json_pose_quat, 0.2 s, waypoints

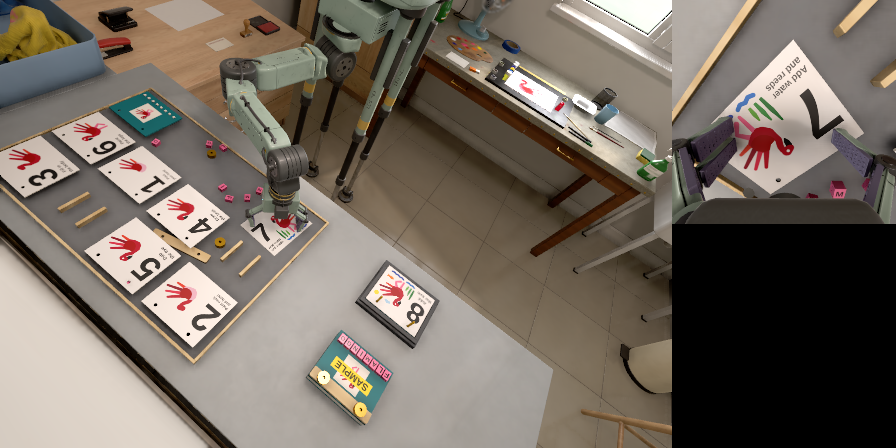R 756 229 788, 0 0 -100, 69 -72 0, 118. Base. Camera 1180 486 1554, -58 -14 -80, -56 79 26
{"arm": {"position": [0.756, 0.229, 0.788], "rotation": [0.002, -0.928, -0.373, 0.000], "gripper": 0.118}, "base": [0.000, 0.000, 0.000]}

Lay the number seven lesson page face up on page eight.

{"arm": {"position": [0.755, 0.229, 0.797], "rotation": [-0.002, -0.926, -0.378, 0.003], "gripper": 0.116}}
